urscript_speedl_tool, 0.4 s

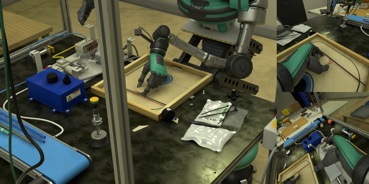R -210 672 1672, 14 56 -81, -99 14 -8, 96, tips 15 -12 123, 21 106 124, 4 106 125, -13 107 122, -28 104 102. L -36 864 1421, -53 83 -20, -35 0 94, 23, tips 17 -21 124, 15 -72 125, 7 -45 65, -10 -42 58, -22 -41 52. Camera 1672, -3 53 85, 100 6 0

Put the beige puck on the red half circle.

speedl(in_tool([0.000, 0.000, 0.000, 0.00, 0.00, 0.00]), a=5) # right
rq_move(0) # right
set_thumb([0.000, 0.000, 0.000]) # right
set_index([0.000, 0.000, 0.000]) # right
set_middle([0.000, 0.000, 0.000]) # right
set_ring([0.000, 0.000, 0.000]) # right
set_little([0.000, 0.000, 0.000]) # right
speedl(in_tool([0.002, 0.000, -0.002, 0.01, -0.02, 0.00]), a=5) # left
rq_move(182) # left
set_thumb([-0.001, 0.021, 0.002]) # left
set_index([-0.001, -0.019, 0.001]) # left
set_middle([0.000, 0.000, 0.003]) # left
set_ring([0.000, 0.003, 0.002]) # left
set_little([0.000, 0.000, 0.000]) # left
